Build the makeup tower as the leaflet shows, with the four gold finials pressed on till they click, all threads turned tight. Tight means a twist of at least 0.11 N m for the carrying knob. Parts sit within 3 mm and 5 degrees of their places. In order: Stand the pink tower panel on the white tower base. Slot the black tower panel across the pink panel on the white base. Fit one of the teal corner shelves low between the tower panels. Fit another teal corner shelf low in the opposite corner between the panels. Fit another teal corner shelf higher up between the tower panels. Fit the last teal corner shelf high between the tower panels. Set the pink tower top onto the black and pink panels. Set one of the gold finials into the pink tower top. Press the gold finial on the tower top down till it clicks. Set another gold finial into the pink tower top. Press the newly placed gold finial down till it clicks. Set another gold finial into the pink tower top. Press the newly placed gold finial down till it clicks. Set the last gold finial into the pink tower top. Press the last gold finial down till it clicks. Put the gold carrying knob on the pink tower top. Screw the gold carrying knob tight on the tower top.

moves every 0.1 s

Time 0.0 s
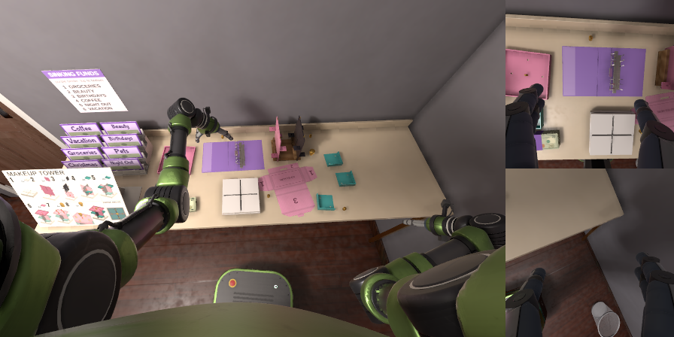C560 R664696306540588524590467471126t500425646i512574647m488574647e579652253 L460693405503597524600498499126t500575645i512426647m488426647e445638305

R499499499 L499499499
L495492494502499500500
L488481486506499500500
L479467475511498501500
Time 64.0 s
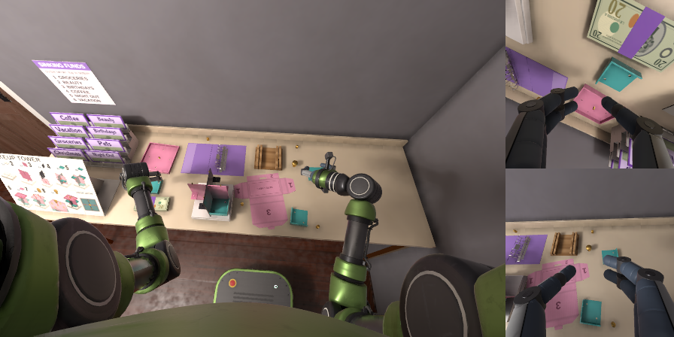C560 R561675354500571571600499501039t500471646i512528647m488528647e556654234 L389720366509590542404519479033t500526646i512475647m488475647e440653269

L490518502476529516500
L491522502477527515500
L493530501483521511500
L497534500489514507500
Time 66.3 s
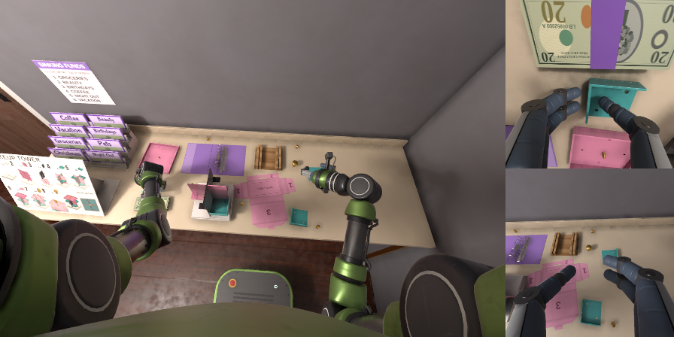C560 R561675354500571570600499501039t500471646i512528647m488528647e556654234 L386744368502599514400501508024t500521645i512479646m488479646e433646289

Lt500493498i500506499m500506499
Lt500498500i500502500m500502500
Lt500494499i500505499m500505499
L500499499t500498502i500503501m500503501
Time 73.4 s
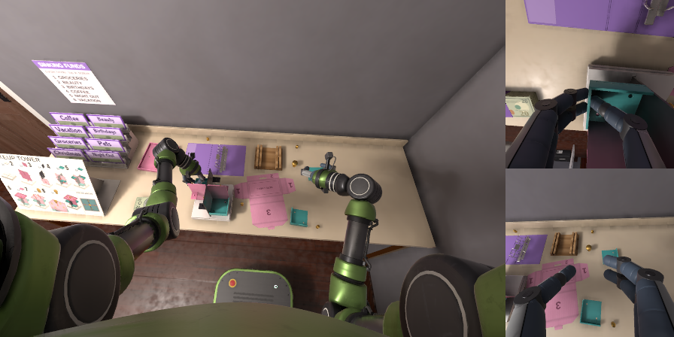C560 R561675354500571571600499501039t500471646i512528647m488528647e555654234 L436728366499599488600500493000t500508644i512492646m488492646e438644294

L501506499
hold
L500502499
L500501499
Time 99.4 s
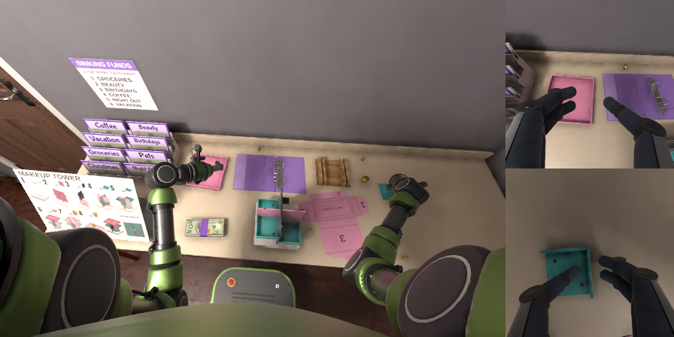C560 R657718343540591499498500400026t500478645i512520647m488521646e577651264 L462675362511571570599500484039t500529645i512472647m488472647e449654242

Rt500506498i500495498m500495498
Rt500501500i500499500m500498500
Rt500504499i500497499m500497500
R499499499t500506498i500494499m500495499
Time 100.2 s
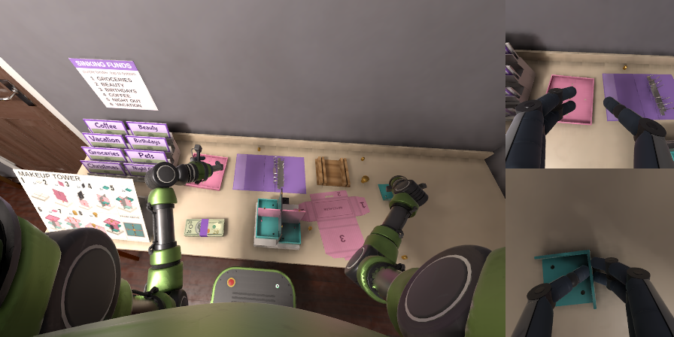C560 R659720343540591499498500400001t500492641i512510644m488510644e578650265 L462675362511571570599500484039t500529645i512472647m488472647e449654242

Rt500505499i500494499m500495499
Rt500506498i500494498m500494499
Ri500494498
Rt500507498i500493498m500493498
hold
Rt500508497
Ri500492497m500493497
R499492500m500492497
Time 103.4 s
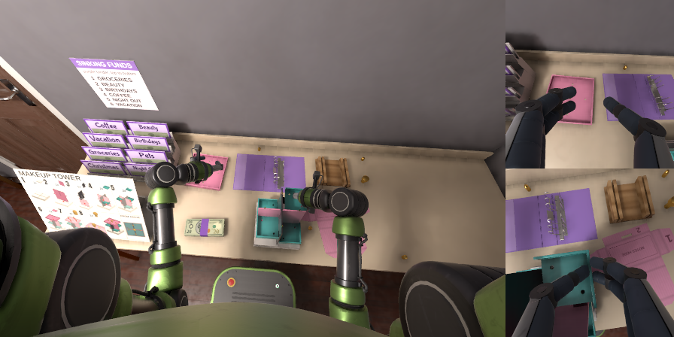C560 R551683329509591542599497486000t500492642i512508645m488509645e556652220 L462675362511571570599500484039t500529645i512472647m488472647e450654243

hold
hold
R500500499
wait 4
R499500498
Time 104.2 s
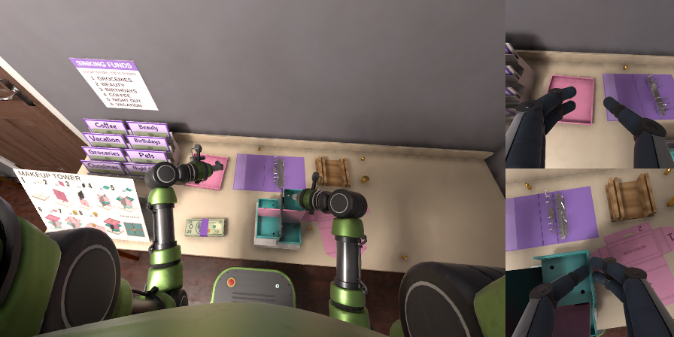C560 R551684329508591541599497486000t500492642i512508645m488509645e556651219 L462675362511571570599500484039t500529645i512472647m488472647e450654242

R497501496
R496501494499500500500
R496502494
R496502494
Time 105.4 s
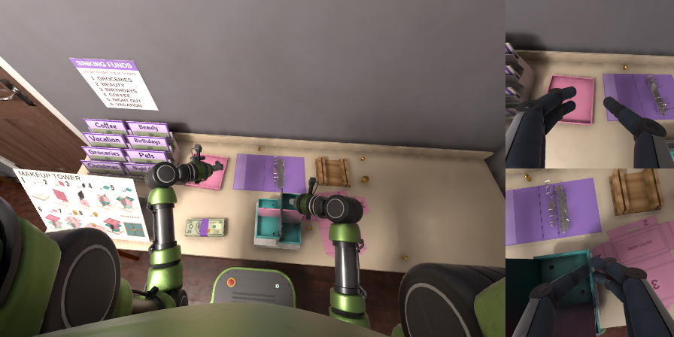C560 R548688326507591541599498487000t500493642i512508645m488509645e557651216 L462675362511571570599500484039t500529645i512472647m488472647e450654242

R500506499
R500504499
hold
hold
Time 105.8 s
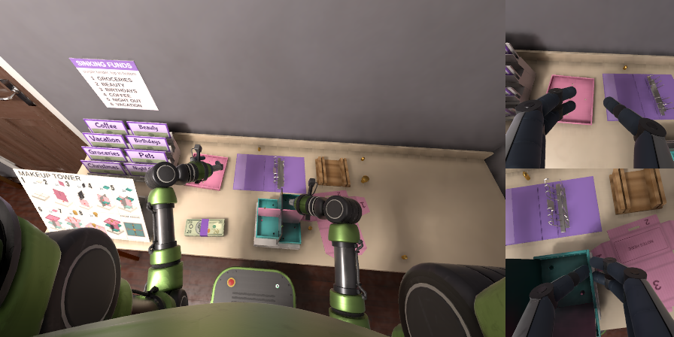C560 R548689326507591541599498487000t500493642i512508645m488509645e557650216 L462675362511571570599500484039t500529645i512472647m488472647e450654242

hold
R500499499t500507497i500494498m500494498
R500498499t500502499i500498499m500498499
R500497499t500499500i500501500m500501500
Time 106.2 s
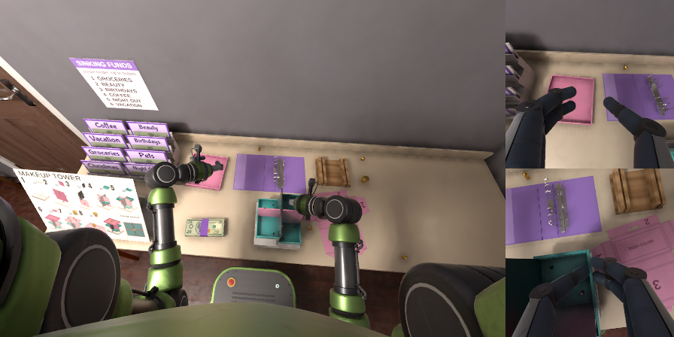C560 R548689326507591541599498487000t500492643i512509646m488510645e557650216 L462675362511571570599500484039t500529645i512472647m488472647e450654242

Rt500498500i500502500m500502500
Rt500497500i500503500m500503500
Rt500496500i500504500m500504500
Rt500493502i500507501m500506501
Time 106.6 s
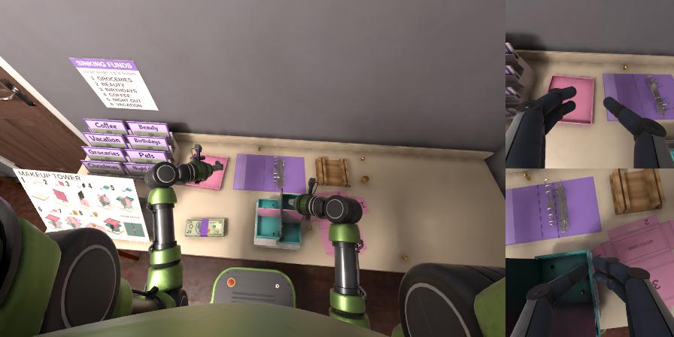C560 R548688326507591541599498487008t500488643i512512646m488513645e557650216 L462675362511571570599500484039t500529645i512472647m488472647e450654242

Rt500493502
Rt500494502i500505501m500504501
Rt500496501m500503501
Ri500502500
hold
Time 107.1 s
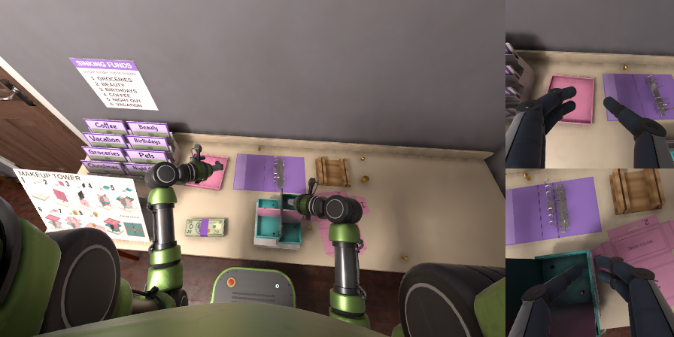C560 R548688326507591541599498487021t500481645i512519646m488518647e557650216 L462675362511571570599500484039t500529645i512472647m488472647e450654242

hold
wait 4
R501486494 L489507507493500501500
R502472492t500499500i500501500m500501500 L478515516486500502500i500501500m500501500
R504461500499501500500 L463525528477500504500t500499500
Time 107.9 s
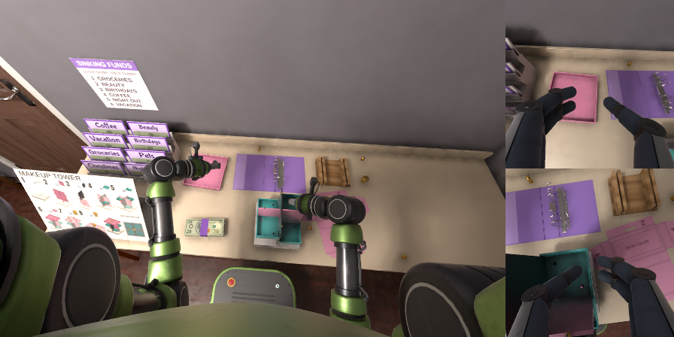C560 R549683325507591541599498487022t500480645i512519646m488519647e556650216 L458678365510577563599500484039t500529645i512473647m488473647e449655248

R501460515t500498500i500502500m500502500 L454532535470500505500t500499500
R486468532498501500500 L447536540466500506500t500496499i500504499m500504499
R467478544497500500500t500497500i500502500m500503500 L445537542464500506500t500499500i500501500m500501500
R455486548497500501500m500502500 L448537539466501506500
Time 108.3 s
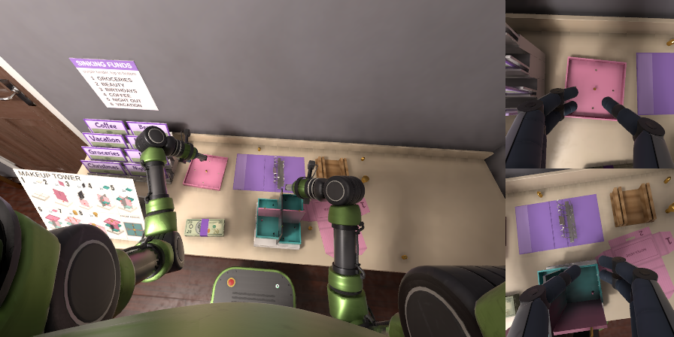C560 R543673335507592538599498486026t500478645i512521647m488521647e558653228 L441691377505595530599500484035t500526645i512475646m488475646e442652276

R450489547497501501500 L453536535469501505500i500499500m500499500
R449490546498501501500t500498500i500502500m500502500 L464537524476500504500
R446491547498501501500 L477539513485500503500
R443496546497501502500t500498500i500502500m500502500 L490533504
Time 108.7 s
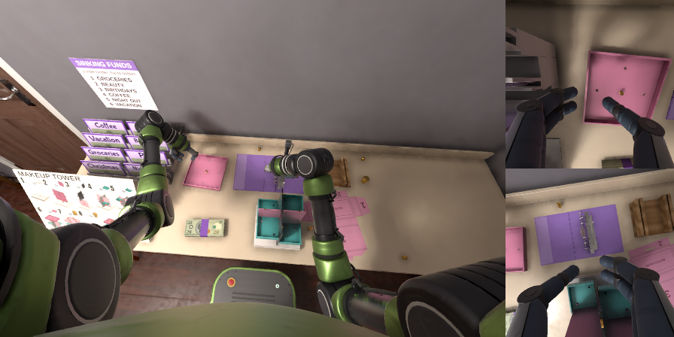C560 R526671350507593535599498485030t500476645i512523647m488523647e558655248 L429704384501600504599499483036t500527645i512474646m488474646e435640301

R439502544497501502500 L497521500
R436511538497501502500i500502500m500502500
R434520531497500501500t500499500
R434530523497500502500
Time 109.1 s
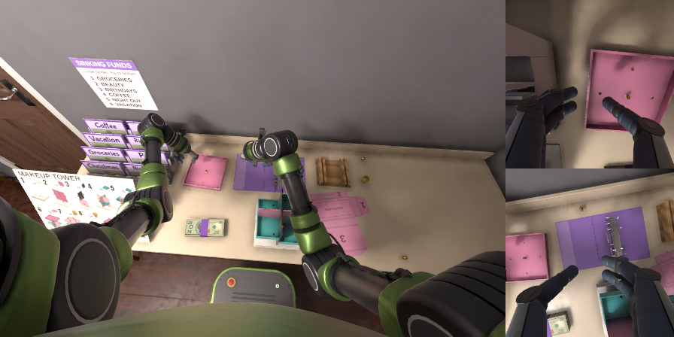C560 R505675363507595531599498484033t500475645i512525647m488525647e550652266 L429708385501600504599500483036t500527645i512474646m488474646e434638303

R435538515497500502500t500499500i500501500m500501500
R437543510497501502500
R438546506t500499500i500501500
R440547505498501501500
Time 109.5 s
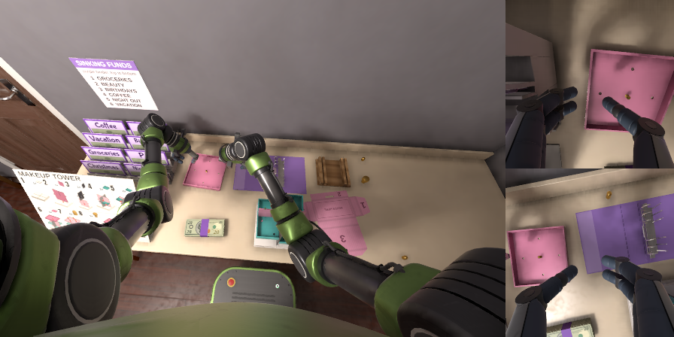C560 R484689367506596527599499483035t500474645i512525647m488525647e542648274 L429708385501600504599500483036t500527645i512474646m488474646e434638303

R444549504498501501500
R456549503
R473548501499500502500
R489538500
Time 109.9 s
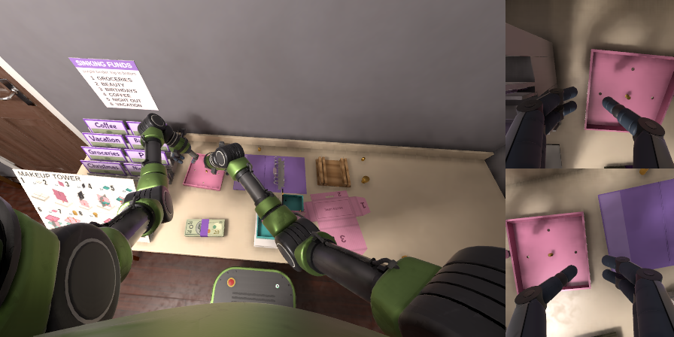C560 R470705369505597525598499483035t500473645i512526647m488526647e534643280 L429708385501600504599500483036t500527645i512474646m488474646e435638303

R498523499
hold
R502502498
hold
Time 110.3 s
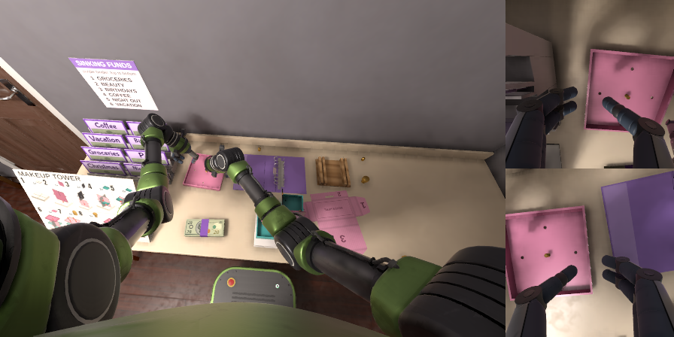C560 R469709369504597525599500483035t500473645i512526647m488526647e533643281 L429708385501600504599500483036t500527645i512474646m488474646e434638303

hold
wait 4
L502499499
hold
R501499499
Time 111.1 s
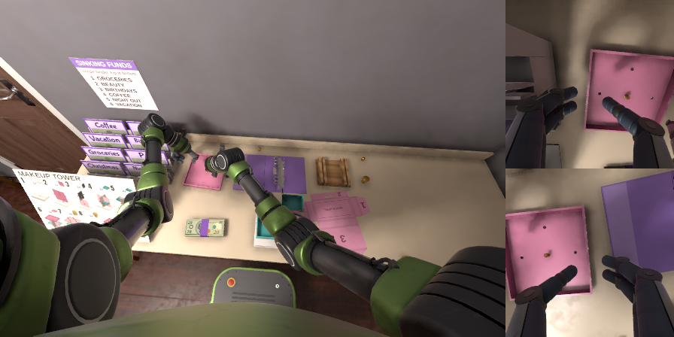C560 R469709369504597525599500483035t500473645i512526647m488526647e533643281 L429708385501600504599500483036t500527645i512474646m488474646e434638303

hold
hold
R501507501 L500507498
R500516503t500503500i500497500m500497500 L499516498t500496500i500504500m500504500
R500523505t500506499i500495499m500495499 L499524499t500494499i500504499m500504499
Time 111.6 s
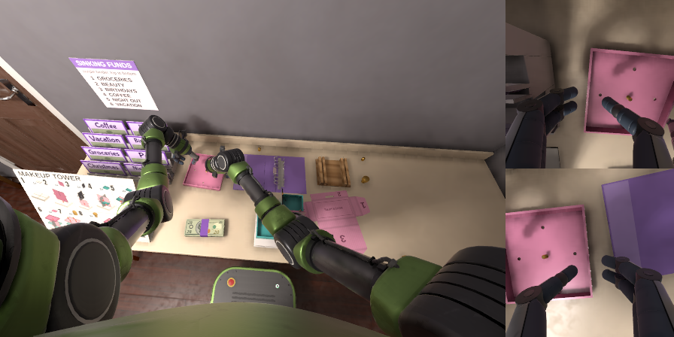C560 R469712369504597525599500483033t500475645i512525647m488524647e533643282 L429711385501600504599500483033t500525645i512476646m488476646e434638304

R500525505t500502500i500497500m500497500 L499526499t500498500i500503500m500503500
R501523505t500502500i500498500m500497500 L500524500t500497500i500502500m500502500
R501519504t500510497i500491498m500491498 L500519500500500501500t500489497i500509498m500509498
R502512502t500502500i500498500m500498500 L501512499t500498500i500501500m500501500
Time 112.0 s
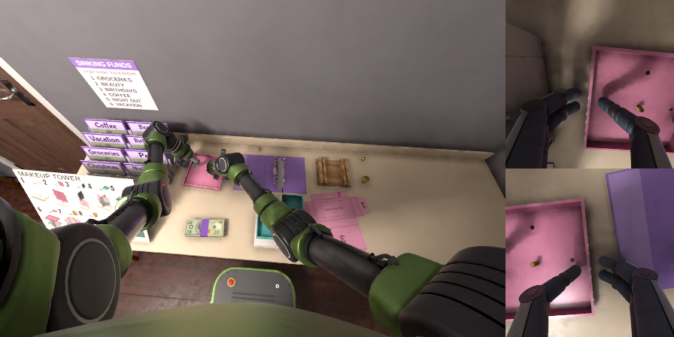C560 R469720371504597525599500483020t500481644i512519646m488518646e531640285 L429719385500600503599500483019t500518644i512481645m488481645e433636306

Rt500511496i500491497m500491497 Lt500490497i500509498m500509498
Rt500497502i500502501m500503501 L501501498500500500500t500504502i500498501m500498501
R501499499t500500502i500498501m500498501 L501499499t500500502i500501501m500501501
Rt500499503i500499502m500499502 Lt500500502i500502501m500502501
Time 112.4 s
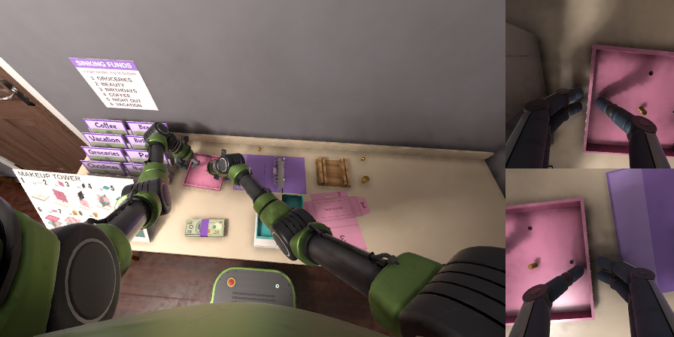C560 R469720372504597525599500483017t500483645i512517646m488517646e530640286 L429720385500600503599500483018t500517645i512482646m488482646e433635307

Rt500502502i500497501 Lt500497501i500503501m500503501
Rt500504500i500495500m500495500 Lt500496500i500504500m500504500
Rt500505500i500495500m500494500 Lt500495500i500504500m500504500
Rt500506500i500495500m500494500 Lt500495500i500505500m500505500
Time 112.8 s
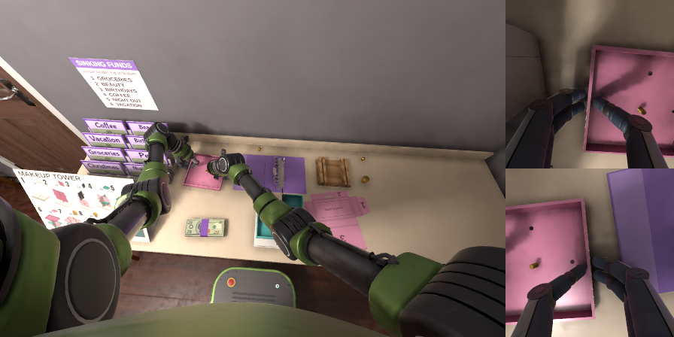C560 R469720372504597525599500483008t500487645i512512647m488511647e530640286 L429720385501600503599500483009t500513645i512487646m488487646e433635308

Ri500495500m500495500 Lt500496500
Rt500505500i500495500m500494500 Lt500495500i500505500m500505500
Rt500503500i500495500 Lt500495500i500505500m500505500
Rt500505498i500496498m500496498 Li500502500m500505500
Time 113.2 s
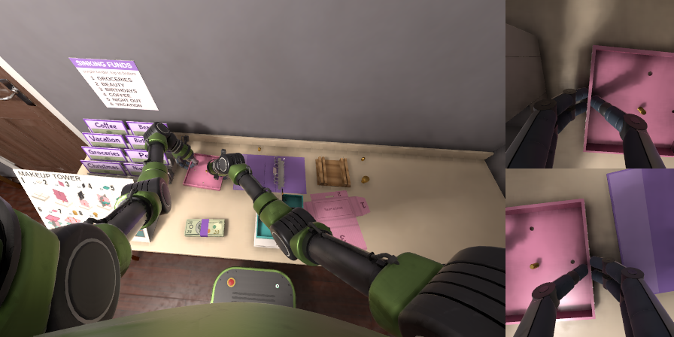C560 R469720372504597525599500483001t500490646i512508647m488508648e530640286 L429720385500600503599500483001t500509646i512490647m488491647e433635308

Rt500514493i500489495m500488494 Lt500492496i500507497m500507497
Rt500523486i500483490m500482489 Lt500483490i500514493m500514493
Rt500525485i500482490m500480489 Lt500476484i500520489m500519489
Ri500481490 Lt500477486i500519490
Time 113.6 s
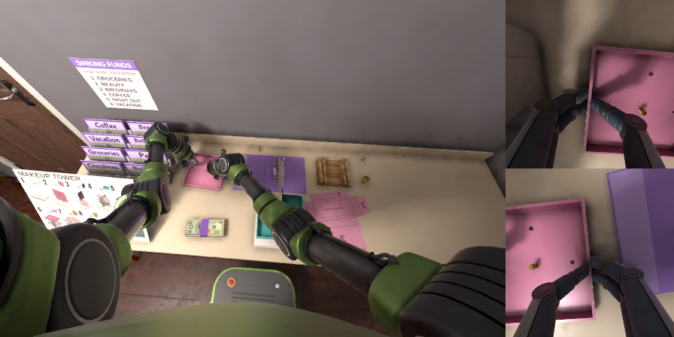C560 R469720372504597525599500483000t500492644i512507646m488507646e530640286 L429721385500600503599500483000t500507644i512492646m488492646e433635307

Lm500519490
Li500519491
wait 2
R501489499 L500488499
R501478499 L500476499
R501465499 L500464499
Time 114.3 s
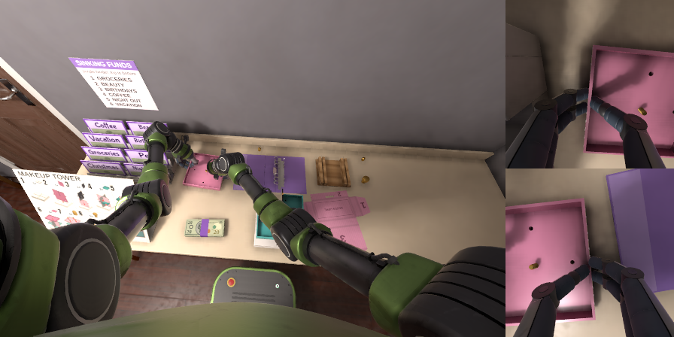C560 R469718371504597525599500483000t500492644i512507646m488507646e531640285 L429718385500600503599500483000t500507644i512492646m488492646e434636306

R501459498t500518490i500486493m500484492 L501458498
R501455498t500519490i500485493 L501455498
R501455498t500517492i500487494m500486493 L501454499
R501459499 L500459499
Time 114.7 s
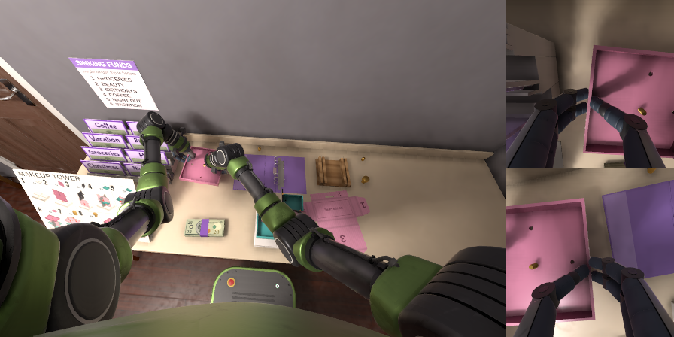C560 R469704371504597525599500483000t500492645i512507646m488507646e532642283 L429704385500600503599500483000t500507644i512492646m488492646e435639303

R501466500 L500465500
R501478499 L500477499
hold
hold
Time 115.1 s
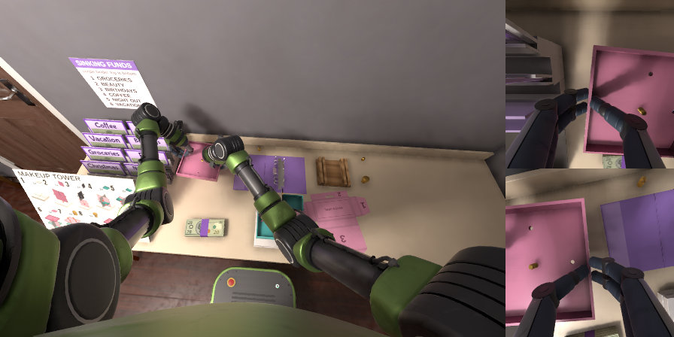C560 R469696371504597525599500483000t500492645i512507646m488507646e533642282 L429696385500600503599500483000t500507644i512492646m488492646e435639302

L501498499
R501499499t500518491i500486494m500485493
Rt500521488i500484492m500483491
R501496499t500517491i500487494m500486493 L501496499
R501490499e499490502 L501490499e499490502
R501481499e499481501 L501481499e499481502
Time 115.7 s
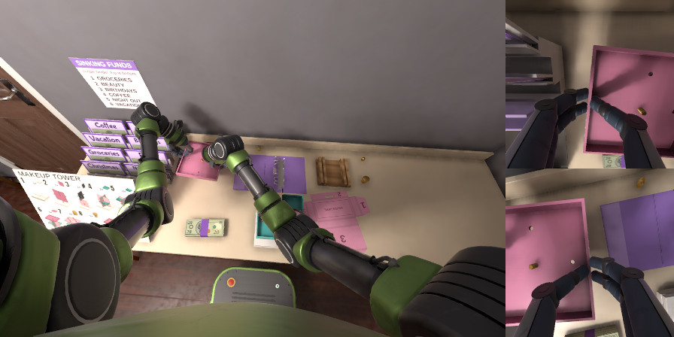C560 R469695371504597525599500483000t500492645i512507646m488507646e533642282 L429695385500600503599500483000t500507644i512492646m488492646e435639302

R501472499e499474501 L501472499e499473502
R501467499e499472502 L501466498e499471502
R501467498e499472502 L501467498e499471502
R501470499t500519490i500485492m500484492e499472502 L501469498e499471502
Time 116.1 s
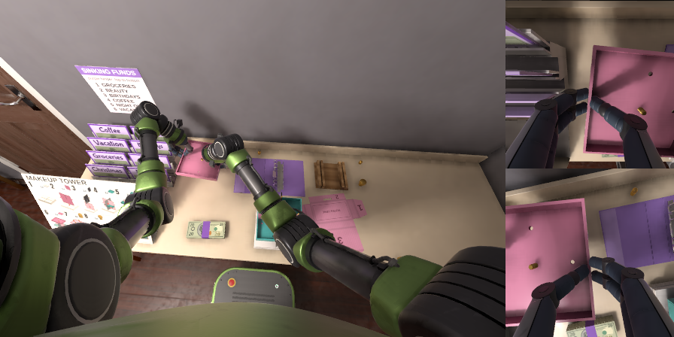C560 R469694371504597525599500483000t500492645i512507646m488507646e533642282 L429694385500600503599500483000t500507644i512492646m488492646e435639302

R501476499t500521488i500483491m500482491e499472501 L500476499e499471502
R501485499t500524486i500481490m500480489e499479501 L500485499e499478502
hold
L501497499
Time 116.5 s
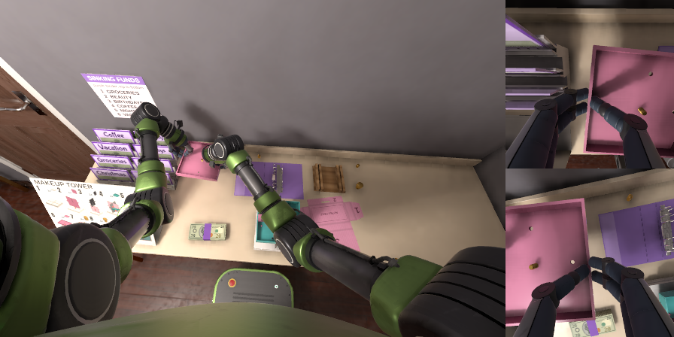C560 R469695372504597525599500483000t500492645i512507646m488507646e532642282 L429695385500600503599500483000t500507644i512492646m488492646e435639302

Rt500523487
hold
hold
R510496489 L509495488500499500500
R519493479500499500500 L518493477
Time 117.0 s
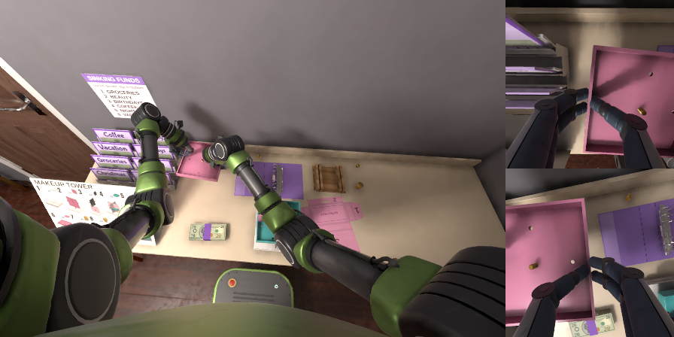C560 R470695370504597525599500483000t500492645i512507646m488507646e533643281 L430695383500600503599500483000t500507644i512492646m488492646e435639301

R529490467500498500500 L528490465500498500500
R535487460 L534487458
R539487455501498500500 L538486453500498500500
R540487454 L539486451
